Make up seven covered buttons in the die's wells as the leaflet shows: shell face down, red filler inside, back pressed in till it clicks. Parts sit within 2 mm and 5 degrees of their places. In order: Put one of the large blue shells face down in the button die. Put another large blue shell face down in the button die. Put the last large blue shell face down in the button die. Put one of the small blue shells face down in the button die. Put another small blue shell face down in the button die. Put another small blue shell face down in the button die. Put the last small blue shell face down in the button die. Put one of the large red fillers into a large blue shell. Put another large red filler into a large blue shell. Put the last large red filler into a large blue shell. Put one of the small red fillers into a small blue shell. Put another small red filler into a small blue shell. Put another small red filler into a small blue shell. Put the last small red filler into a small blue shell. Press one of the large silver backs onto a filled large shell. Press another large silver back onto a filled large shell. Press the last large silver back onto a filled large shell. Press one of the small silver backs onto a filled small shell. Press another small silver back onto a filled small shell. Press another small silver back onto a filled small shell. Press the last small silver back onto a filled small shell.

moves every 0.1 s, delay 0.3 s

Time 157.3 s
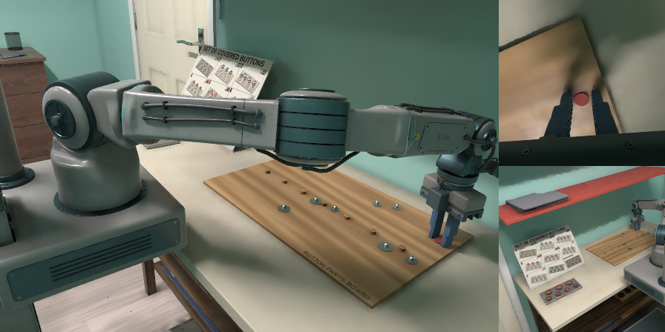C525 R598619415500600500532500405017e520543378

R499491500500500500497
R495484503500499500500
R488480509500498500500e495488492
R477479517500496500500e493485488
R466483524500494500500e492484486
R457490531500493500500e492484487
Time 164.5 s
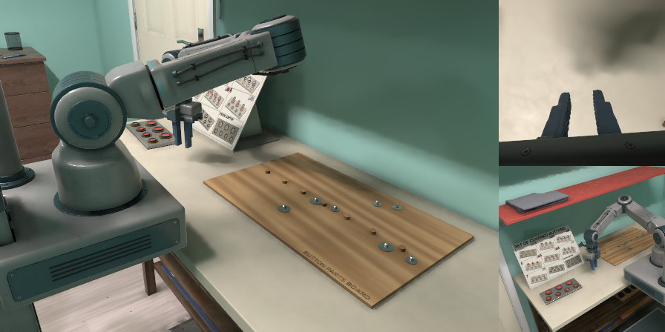C525 R455608516500600501587500450026e514527456

R542500458500508500500e511496437
R542500458500508499500e506496438
R542500458499508499500e502495437
R541500459499508500500e498497438
R541500458500508500500e493497438
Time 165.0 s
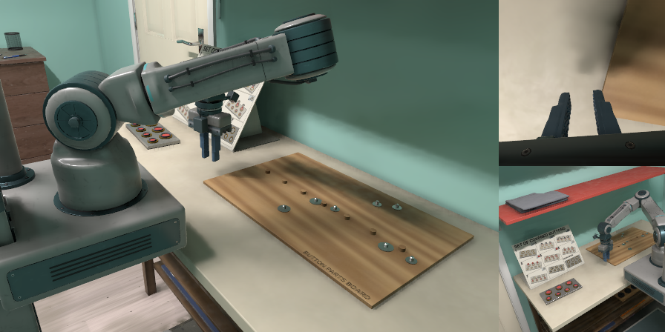C525 R478608492499600501578501437026e523524425

R542500458500507500500e489497440
R542500458499507500500e486497443
R542502459499508500500e484500448
R542505459499508499500e483502452
R539508461500508499500e483504459
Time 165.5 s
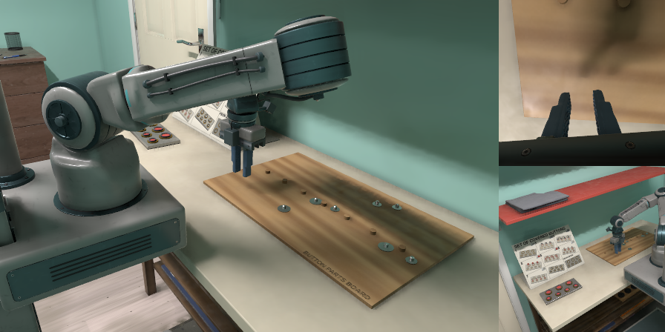C525 R497608472500600501570501428026e521523392

R534511466500508500500e486507468
R526510474500507500500e489505477
R517508483500505500500e493504486
R510504491e497503494
R504502496
